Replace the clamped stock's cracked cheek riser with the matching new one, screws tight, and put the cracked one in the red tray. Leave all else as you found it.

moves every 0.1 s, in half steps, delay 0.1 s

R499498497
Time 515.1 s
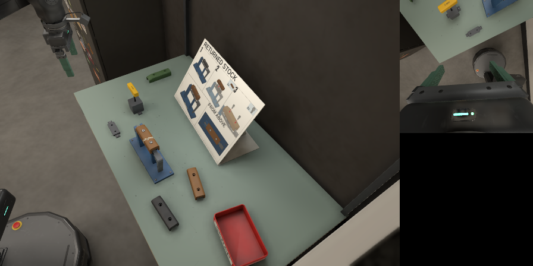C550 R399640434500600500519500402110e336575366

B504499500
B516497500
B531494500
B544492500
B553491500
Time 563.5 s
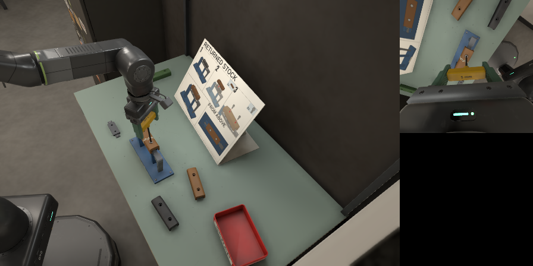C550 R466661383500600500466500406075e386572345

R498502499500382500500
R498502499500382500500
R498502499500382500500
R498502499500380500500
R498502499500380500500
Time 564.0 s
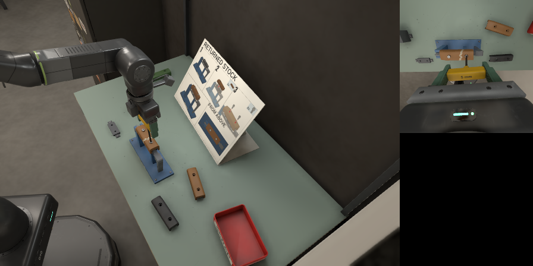C550 R466661383500600500568500427075e386572345

R498502499500382500500
R498502499500382500500
R498502499500382500500
R498502499500382500500
R498502499500382500500
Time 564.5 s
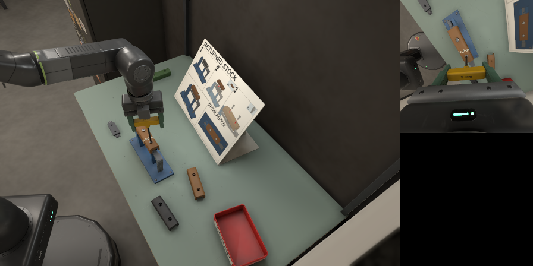C550 R466660383500600500596500528075e386572345

R498502499500382500500
R499502497500382500500
R499502497500382500500
R499502497500382500500
R498502499500382500500
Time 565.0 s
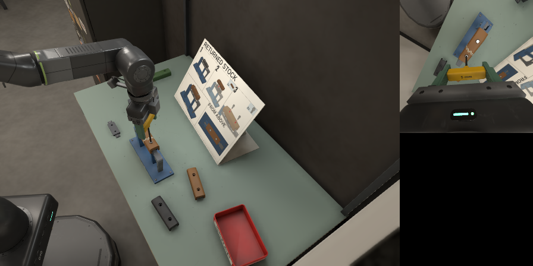C550 R466660383500600500519500598075e386572345

R499502497500390500500
R499502497500430500500
R499502497500474500500
hold
hold
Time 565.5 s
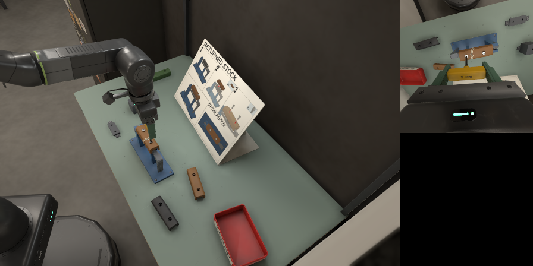C550 R466660383500600500456500590075e386572345

R498492499500506500500
R498482499500518500500
R498482499500556500500
R498492496500594500500
R498498496500612500500
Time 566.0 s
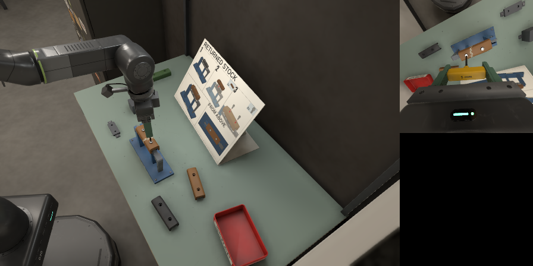C550 R466658383500600500485500599075e386572345

R498498499500616500500
R498498499500616500500
R498500499500616500500
R498500499500616500500
R498498499500614500500
